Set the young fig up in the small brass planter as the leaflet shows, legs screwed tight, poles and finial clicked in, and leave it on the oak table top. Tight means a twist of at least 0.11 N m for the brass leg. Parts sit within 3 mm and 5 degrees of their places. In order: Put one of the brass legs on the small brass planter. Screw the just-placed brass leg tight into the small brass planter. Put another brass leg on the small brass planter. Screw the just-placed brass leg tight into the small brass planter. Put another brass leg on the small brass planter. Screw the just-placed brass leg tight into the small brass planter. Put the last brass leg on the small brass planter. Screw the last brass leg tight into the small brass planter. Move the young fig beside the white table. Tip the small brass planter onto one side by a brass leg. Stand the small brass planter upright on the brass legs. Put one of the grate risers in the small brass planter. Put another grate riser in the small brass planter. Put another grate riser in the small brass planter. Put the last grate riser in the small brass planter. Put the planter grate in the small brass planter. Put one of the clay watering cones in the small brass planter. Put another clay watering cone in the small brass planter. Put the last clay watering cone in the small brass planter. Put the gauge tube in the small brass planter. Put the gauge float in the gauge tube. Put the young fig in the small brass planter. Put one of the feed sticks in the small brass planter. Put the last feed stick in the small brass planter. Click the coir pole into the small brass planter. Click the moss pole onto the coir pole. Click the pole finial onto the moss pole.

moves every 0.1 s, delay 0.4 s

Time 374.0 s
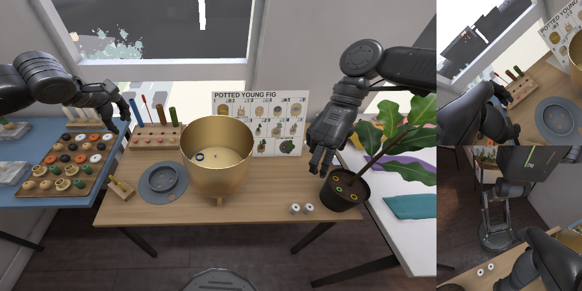C548 R567588321528596494426517435082t515498624i523593626m506596625r490540566l479539560e612525281 L423586355500600499493499400046t515483624i524423626m507423626r490460566l478461559e368534272 E503546

R501554497501500501500t500503500i500496500m500497500e497524508
R501553496t500503500e495523509
R500553496e494525509
R500552497t501511499i500494499m500494499r500500498l500501498e494531508
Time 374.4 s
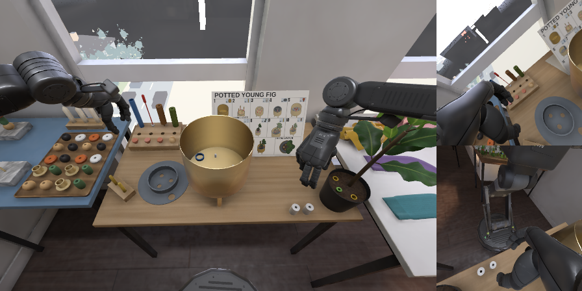C548 R567610321528596494427517434053t515512624i523580626m506579625r490540566l479539560e611536286 L423586355500600499493499400046t515483624i524423626m507423626r490460566l478461559e368534271 E503546

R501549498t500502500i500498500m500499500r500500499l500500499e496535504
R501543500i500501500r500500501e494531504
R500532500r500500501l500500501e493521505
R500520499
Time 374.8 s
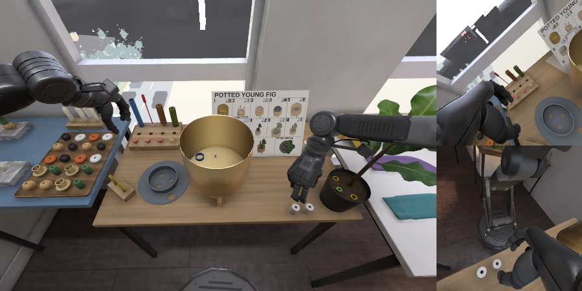C548 R567633320528596494427517434047t515515624i523578625m506578625r490540566l479539560e608546290 L423586355500600499493499400046t515483624i524423626m507423626r490460566l478461559e368534271 E503546

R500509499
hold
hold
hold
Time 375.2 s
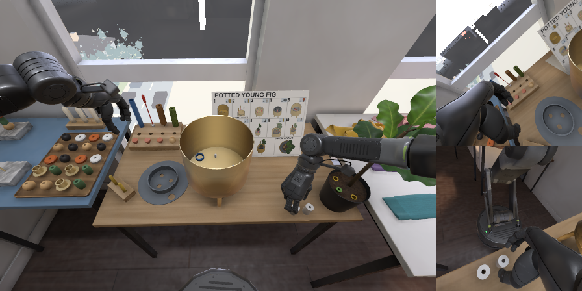C548 R567650320527596494427517434045t515517624i523577625m506577625r490540566l478539559e606556291 L423586355500600499493499400046t515483624i524423626m507423626r490460566l478461559e368534271 E503546

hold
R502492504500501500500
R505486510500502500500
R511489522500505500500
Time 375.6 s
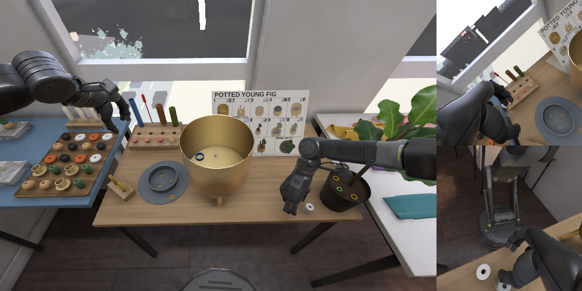C548 R567651320527596495427517434045t515517624i523577625m506577625r490540566l478539560e606557292 L423586355500600499493499400046t515483624i524423626m507423626r490460566l478461559e368534271 E503546

R515497529500507500500
R511506523500506500500
R505512510e490507506
R501509502
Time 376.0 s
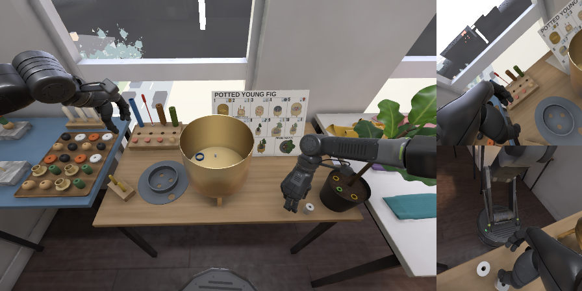C548 R568648323527596494426517435045t515517624i523577625m506577625r490540566l478539560e605556292 L423586355500600499493499400046t515483624i524423626m507423626r490460566l478461559e368534271 E503546

R500502499
hold
hold
hold
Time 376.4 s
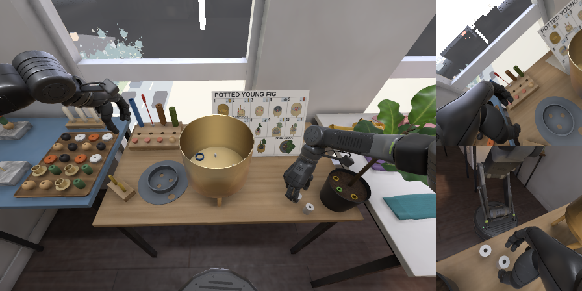C548 R572651331527596492421517441045t515517624i523577625m506577625r490540566l478539560e601559294 L423586355500600499493499400046t515483624i524423626m507423626r490460566l478461559e368534271 E503546

R501507500t500506500i500495500m500495500
R501515501t500512500i500489500m500489500
R501519501t500512500i500488500m500488500
R500517501t500505500i500494500m501495500
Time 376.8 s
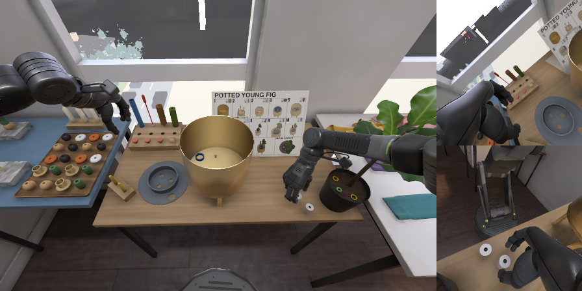C548 R572652331527596492421517441045t515517624i523577625m506577625r490540566l478539560e602559295 L423586355500600499493499400046t515483624i524423626m507423626r490460566l478461559e368534271 E503546

R500510500t501508498i500496499m500496499r500500499l501500499
Rt502520493i499492497m500492496r500500497l501500497
Rt503530487i498487495m499486493
Rt502526490i498488496m499487494r500500497l501500497
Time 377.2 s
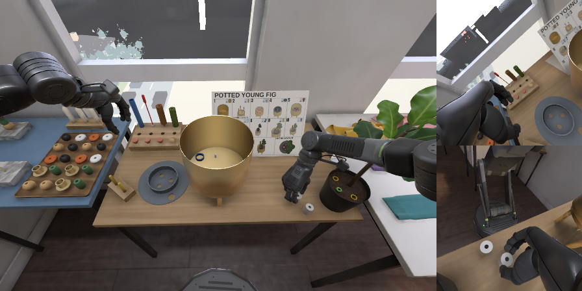C548 R572657332527596492421517441025t515527625i524567625m506567625r490540566l478539560e599563295 L423586355500600499493499400046t515483624i524423626m507423626r490460566l478461559e368534271 E503546

Rt501517494i499491497m500489496r500500497
R501498500r500500497l501500498
R501491500t501518494r500500497l500500498
R500481500500501500500l500500498
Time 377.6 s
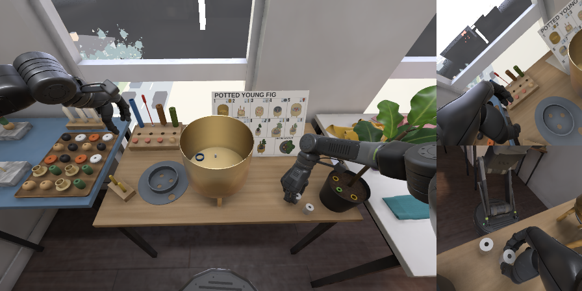C548 R572659332527596492421517441018t516532623i523565625m506566625r490540563l479539557e598565296 L423586355500600499493499400046t515483624i524423626m507423626r490460566l478461559e368534271 E503546

R496467502r500501497l500500498e507479499
R492456505e506473500
R487446509500501501500e503471502
R482442512500502501500r500501498l500501499e500472502
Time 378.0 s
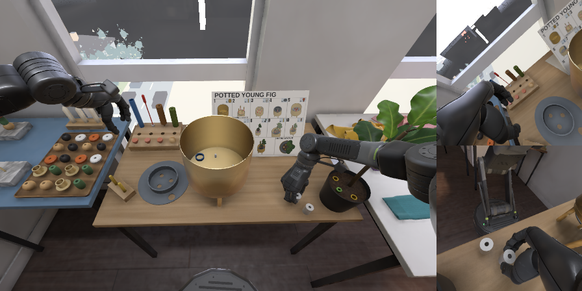C548 R572657332527596492421517441019t516531623i524564624m507566625r490540560l479539554e600563295 L423586355500600499493499400046t515483624i524423626m507423626r490460566l478461559e368534271 E503546

R478440515500502501500e494472505
R475441514500502502500r499501499l500501499e490474508
R473442514r499502499l500501499e487474508
R470442513500502502500e484475509
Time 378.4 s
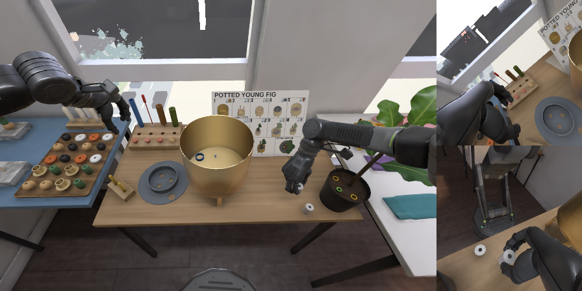C548 R569641334526596492421517442019t516531623i524564624m507566625r490541558l479539553e601554295 L423586355500600499493499400046t515483624i524423626m507423626r490460566l478461559e368534271 E503546

R468444512l500501500
R465447511500502501500t500518494
R461451509499502501500
R456453506499502502500e471480510
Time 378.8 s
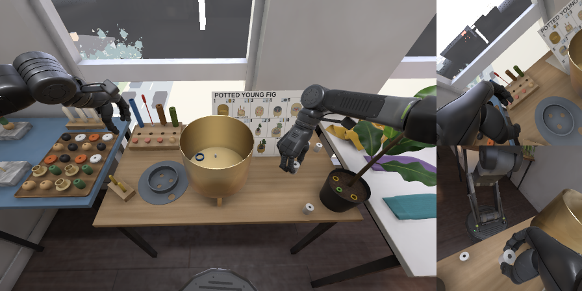C548 R559617341524597492419516444019t516531623i524564624m507566625r490542556l478541551e598543297 L423586355500600499493499400046t515483624i524423626m507423626r490460566l478461559e368534271 E503546

R450461501t501518494e467483512
R445470496498501501500e464486511
R442488490e466494510
R443505484498501501500e470502510
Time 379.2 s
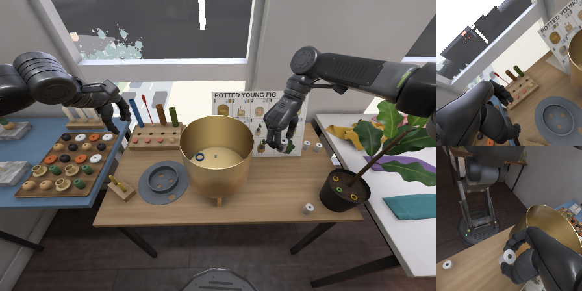C548 R544595346522597491417514446019t515531623i524564624m507566625r490543556l478542551e590534302 L423586355500600499493499400046t515483624i524423626m507423626r490460566l478461559e368534271 E503546

R449525480498501501500t502520493m499488495e478515509
R457539479t502523492i498490497m499487495e484527509 Le500501500
R467549482t502526490i498488496m499485494e487531508
R475553484t503527489i498487496m499485493e489531506
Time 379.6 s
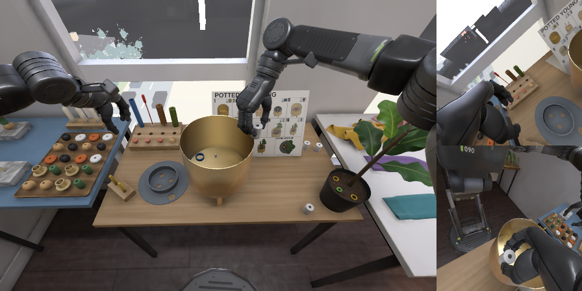C548 R521583345521597488416511447019t515531623i524564624m507566625r490543556l478542551e576528306 L423586355500600499493499400046t515483624i524423626m507423626r490460566l478461559e369534271 E503546

R484552488500500501500t503529488i498485495m499483492e492528503
R492545492m500483493e492525503
R497534497e496519500
R500523499t502526490i498487496m500485494e497514500
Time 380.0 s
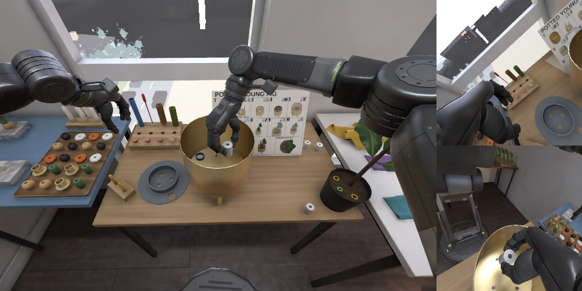C548 R502597337520597486416510447018t515531623i523564624m506566625r490543556l478542551e568537309 L423586355500600499493499400046t515483624i524423626m507423626r490460566l478461559e369534271 E503546

R501512499t501520493i499491497m499488495e498507500
hold
hold
hold
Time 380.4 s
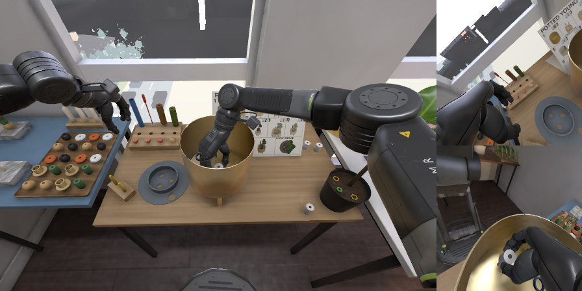C548 R497618334520597486416509447018t515531623i524563624m507565625r490543556l478542551e564549311 L423586355500600499493499400046t515483624i524423626m507423626r490460566l478461559e369534271 E503546

hold
hold
R502501499501500501500
R502503499
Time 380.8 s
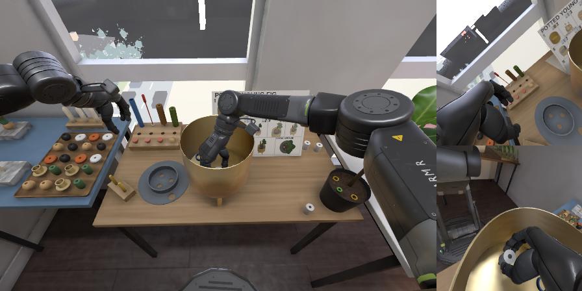C548 R497620334520597486416509447018t515531623i524563624m506565625r490543556l478542551e564549311 L423586355500600499493499400046t515483624i524423626m507423626r490460566l478461559e369534271 E503546

R502504498501500501500
R502505498501500501500
R502505499502500501500
R502505499
R502504499
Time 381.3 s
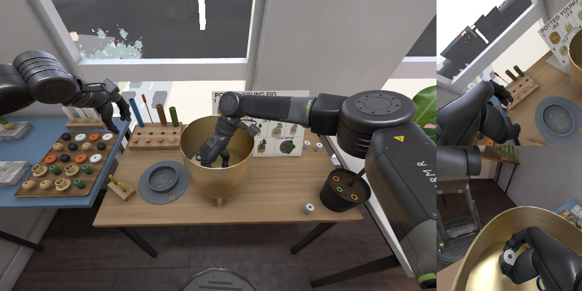C548 R497621334518597487415509447018t515531623i524563624m506565625r490543556l478542551e565550311 L423586355500600499493499400046t515483624i524423626m507423626r490460566l478461559e369534271 E503546

R501504498
R501504499
R501504499
R501504499
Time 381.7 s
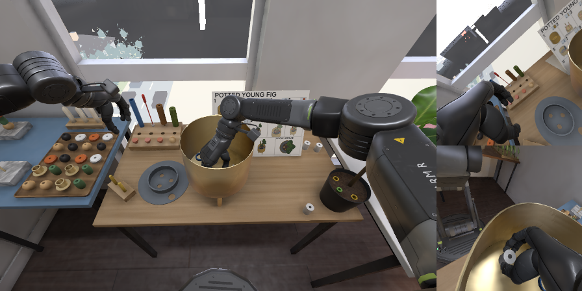C548 R498623334518598489415509448018t515531623i524563624m506565625r490543556l478542551e566551311 L423586355500600499493499400046t515483624i524423626m507423626r490460566l478461559e369534271 E503546

R500504499
R501504499
R501504499
R501504499
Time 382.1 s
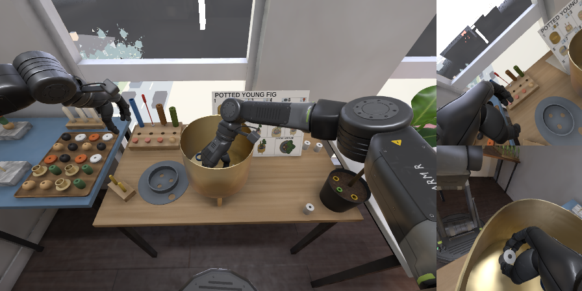C548 R498626334518598488415509448018t515531623i524563624m506565625r490543556l478542551e566553311 L423586355500600499493499400046t515483624i524423626m507423626r490460566l478461559e369534271 E503546

R501504499
R501504499
R501504499
R500502499
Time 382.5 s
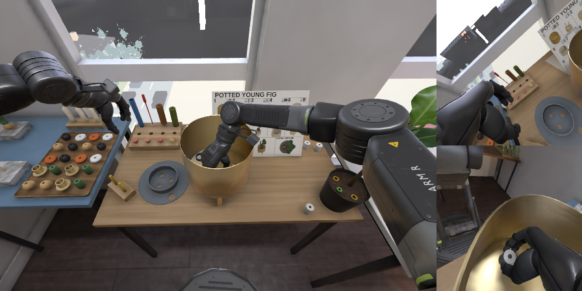C548 R498628334518598488415509448018t515531623i524563624m506565625r490543556l478542551e565554310 L423586355500600499493499400046t515483624i524423626m507423626r490460566l478461559e369534271 E503546

hold
R501499499
hold
hold
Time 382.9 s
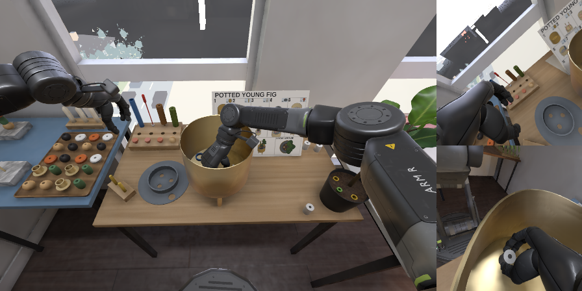C548 R498630334518598488415509448018t515531623i524563624m506565625r490543556l478542551e565555310 L423586355500600499493499400046t515483624i524423626m507423626r490460566l478461559e369534271 E503546

R501500499t500510498i499495499m500493498
Rt500501500i500499500m500499500
R501501499t500499500i500501500m500501500
R501499499t500499500i500502500m500502500e499497500
R501492499t500499500i500502500m500502500e500492500
R501482500t500498500i500503500m500503500e502488500
R502470500t500491500i500509500m500508500r500498504l501498502e504482500
R505461502t500489500i500510500m500509500r500499503l501498503
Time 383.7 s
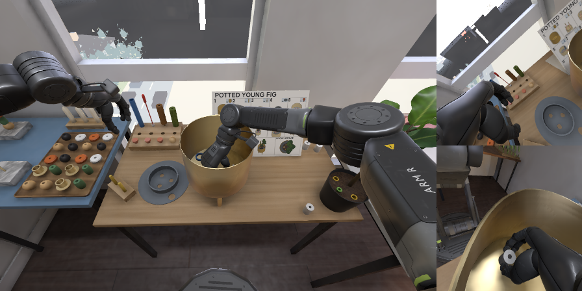C548 R498630334518598489415509448021t515529624i524564625m506566625r490543556l478542551e565556311 L423586355500600499493499400046t515483624i524423626m507423626r490460566l478461559e369534271 E503546

R510452507r500498506l501498506
R517447511r500500504e511473496
R525445514r500500504e512471495
R533447515r500500502l500500502e516475493
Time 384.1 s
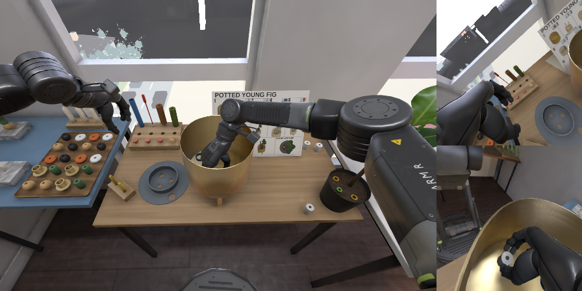C548 R498621334518598489415509448034t515523624i524572625m506573625r490542558l478540552e567548310 L423586355500600499493499400046t515483624i524423626m507423626r490460566l478461559e369534271 E503546

R540450513500500500500r500500502l500500502e520478491
R547456511e523482490
R554465506m501500500r500499501e528486488
R559476500r500499501e534490484
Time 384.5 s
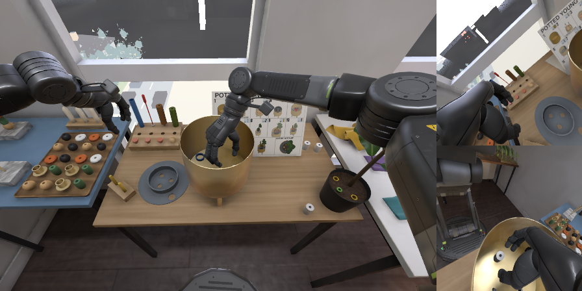C548 R504603338517598489415509448045t515517624i524576625m506578625r490541563l479539557e571540309 L423586355500600499493499400046t515483624i524423626m507423626r490460566l478461559e369534271 E503546

R562490493e540495480
R561505487500502500500r500500501e543501477
R558519482502508500500
R554529479505514501500
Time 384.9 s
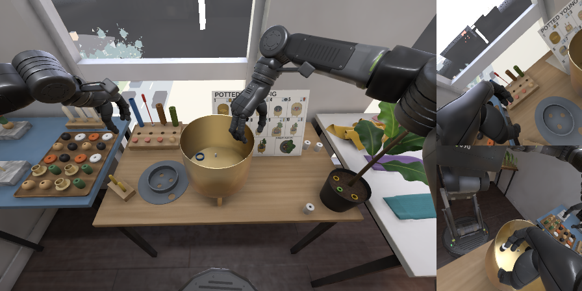C548 R526583343517598489415509448045t515517624i524576625m506578625r490541565l478539559e585531303 L423586355500600499493499400046t515483624i524423626m507423626r490460566l478461559e369534271 E503546

R549538477508520502500
R543543476510523501500e550518449
R537548476510526500500e543518447
R532551478511527500500e535518448
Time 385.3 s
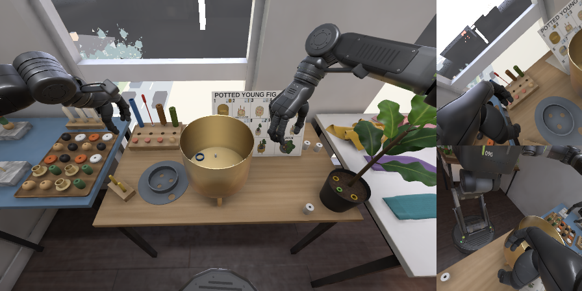C548 R550587338516598490411510455045t515517624i524576625m507578625r490540566l478539559e606533290 L423586355500600499493499400046t515483624i524423626m507423626r490460566l478461559e369534271 E503546

R527555480511528499500e527518452
R524557482511528497500
R520560485511528496500
R516559488510527495500
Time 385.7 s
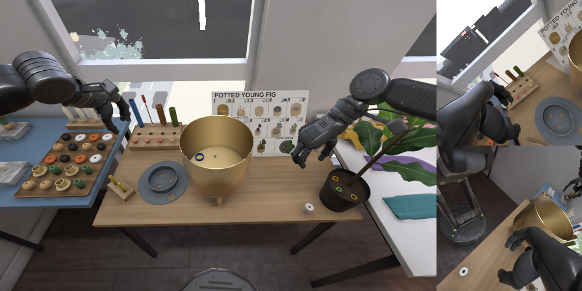C548 R566604330513599498402513484045t515517624i524576625m507578625r490540566l478539559e621539274 L423586355500600499493499400046t515483624i524423626m507423626r490460566l478461559e368534271 E503546

R510555491509524495500
R505549494507519496500
R501537497505512498500
R500525499
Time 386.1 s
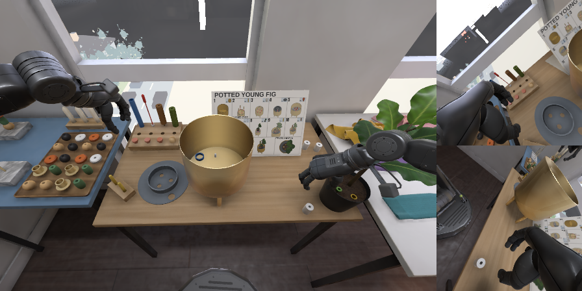C548 R577631323519598508406516531045t515517624i524576625m507578625r490540566l478539559e630548255 L423586355500600499493499400046t515483624i524423626m507423626r490460566l478461559e368534272 E503546

R500512501501502499500
hold
hold
hold
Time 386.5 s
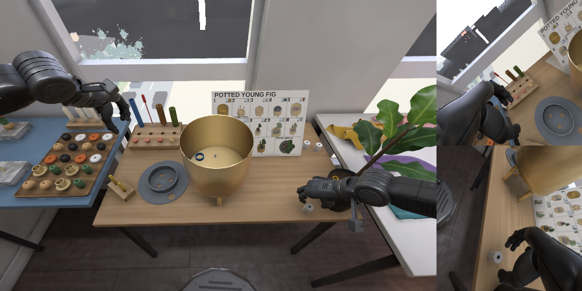C548 R580648320525596510417517553045t515517624i524576625m507578625r490540566l478539559e630553256 L423586355500600499493499400046t515483624i524423626m507423626r490460566l478461559e368534272 E503546

hold
hold
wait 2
R500499500
hold
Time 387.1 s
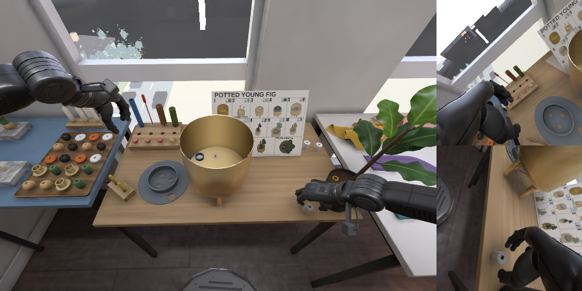C548 R580651321526596510418517554045t515517624i524576625m507578625r490540566l478539559e629554257 L423586355500600499493499400046t515483624i524423626m507423626r490460566l478461559e368534272 E503546

hold
R500507500t500505500i499495500m500495500
R500515500t500511500i499490500m500489500
R500519500t500511500i500489500m500488500
R500518501t500510500i500490500m500489500
R499511500t500502500i500497500m500495500
Rt501503499m499499499
Rt502517495i499494498m499495497r500500498l501500498
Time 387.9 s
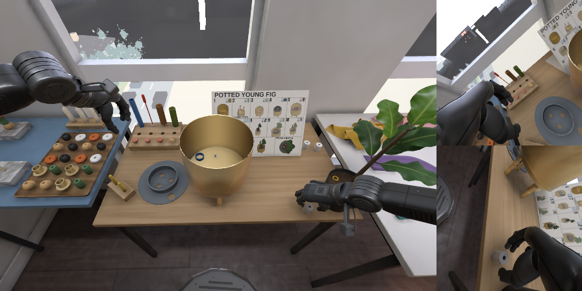C548 R580655321526596510418517554030t515524624i524569625m507570625r490540566l478539559e628557260 L423586355500600499493499400046t515483624i524423626m507423626r490460566l478461559e368534272 E503546

Rt503528490i498488496m499489495r500500497
Rt502520493i498490497m500492497r500500497l501500497
R500498500t503520493i498487496m500490496r500500497
R500491500r500500497l501500498
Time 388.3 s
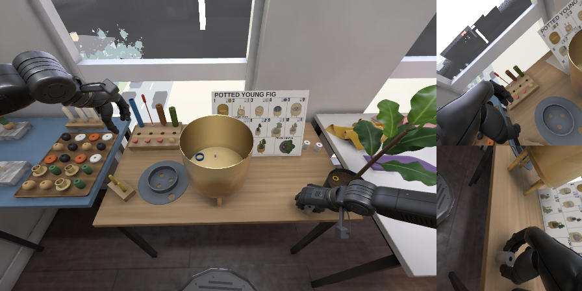C548 R579659321526596510418517554022t515527624i524565625m506563625r490540566l478539559e628558261 L423586355500600499493499400046t515483624i524423626m507423626r490460566l478461559e368534272 E503546

R500482500r500500497l500500498
R498469501r500500497l500500498
R495459503
R489448506t503522493i498486496r500501497l500501498
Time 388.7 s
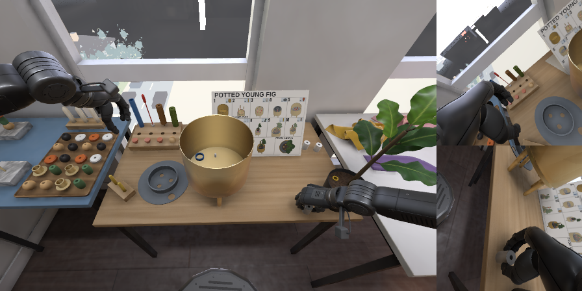C548 R579659321526596510418517554018t515530623i523565625m506563624r490540563l479539556e628558261 L423586355500600499493499400046t515483624i524423626m507423626r490460566l478461559e368534272 E503546

R484442508
R479440510499501500500t503525491i498485495m499489496l500501498
R475440511499503500500t503527489i498484494m499488495r500501499l500501499
R470441513500506500500t503529489i497482494m500486495l500501499e493480519
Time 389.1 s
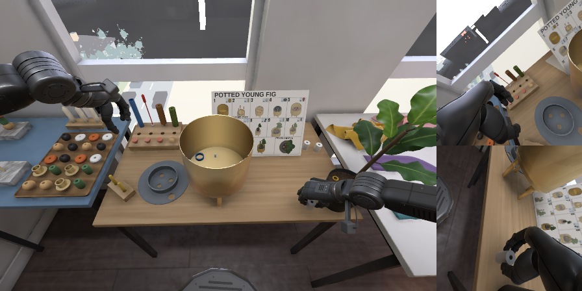C548 R578645322526596510418517554018t515530623i524565625m506562624r490540559l479539554e630552256 L423586355500600499493499400046t515483624i524423626m507423626r490460566l478461559e368534272 E503546

R466443514500509500500t504528489r500501499l500501499
R463447514500511501500t503524491i498485495m500488495r499501499
R460449514501513501500t503517495i499488497m499492497
R456452515501515500500t502516495i498489497m499493497r500501499
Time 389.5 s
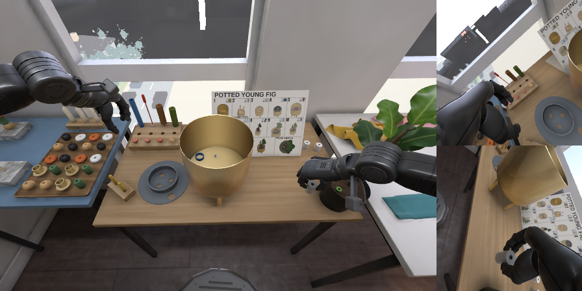C548 R570623326526596510419517556018t515530624i524565625m505562625r490541557l478541552e630548257 L423586355500600499493499400046t515483624i524423626m507423626r490460566l478461559e368534272 E503546

R452456515501517500500t502515496i498490497e465470544
R448461515502520501500t502514496m500494498e456467545
R445467516502522501500e448470545
R442479516502525501500t502514496i498491497e439475545
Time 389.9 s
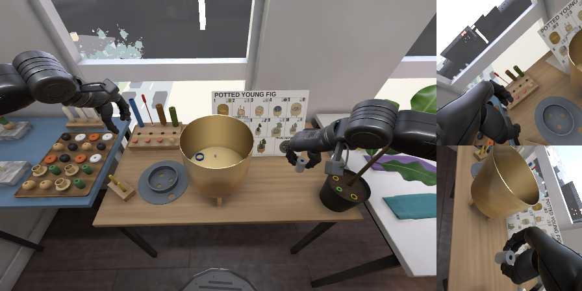C548 R553598332527596506430516569018t515530624i525565626m506562625r490542556l478542551e621536273 L423586355500600499493499400046t515483624i524423626m507423626r490460566l478461559e368534272 E503546

R441492516502528501500e431483543
R447512516503529501500e432494537
R456531516503528502500t502515496i498490497
R473547515503524502500t502518495i498488497m500492497
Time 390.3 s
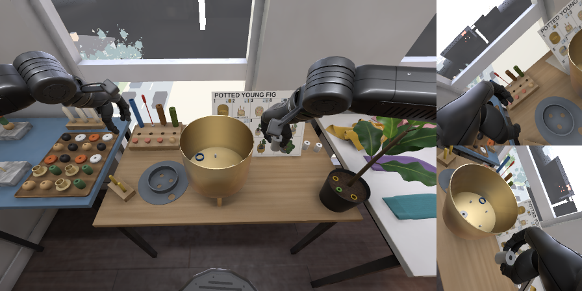C548 R531584339527596499453514587019t515529624i524564626m506562625r490543555l478542551e600524292 L423586355500600499493499400046t515483624i524423626m507423626r490460566l478461559e369534272 E503546

R489557513503519501500t502520494i498487496m500491496
R502560511502511500500t502521493e483533513
R508555509501504500500e493530507
R507541505t502519494m499492497e497523504
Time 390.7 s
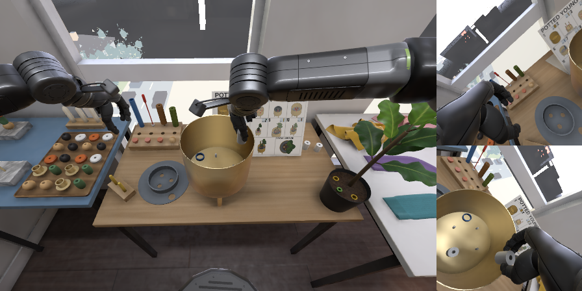C548 R510591346524597492491511599019t515529624i524565625m506562625r490543555l478542551e575526306 L423586355500600499493499400046t515483624i524423626m507423626r490460566l478461559e369534271 E503546

R503527500
R501512499
Rt501513497i499491497m500495498
hold
